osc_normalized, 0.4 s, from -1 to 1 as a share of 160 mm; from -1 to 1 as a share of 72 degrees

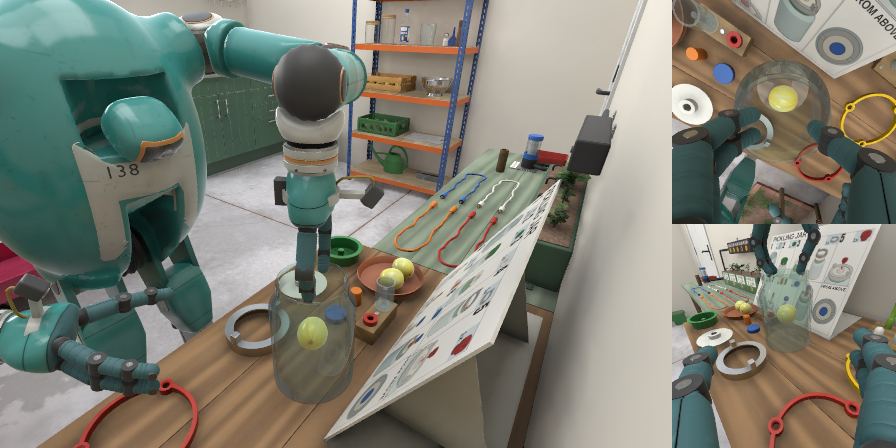R 366 -157 886, 63 75 -18, 77 -64 0, 126, tips 0 -75 146, 12 74 147, -12 74 147. L 500 -8 941, 0 0 -100, 50 -87 0, 45, tips 0 32 145, 12 -30 146, -12 -31 147. Base. Camera 740 -313 1221, -49 74 -47, 83 56 2

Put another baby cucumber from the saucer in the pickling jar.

[0.000, 0.000, 0.000, 0.000, 0.000, 0.000, -1.00, 0.000, 0.000, 0.000, 0.000, 0.000, 0.000, 0.000, 0.000, 0.000, 0.004, 0.014, 0.097, 0.000, 0.000, 0.007, 0.06, 0.000, 0.035, 0.000, 0.000, -0.034, 0.000, 0.000, -0.032, 0.000, 0.000, 0.000, 0.000]
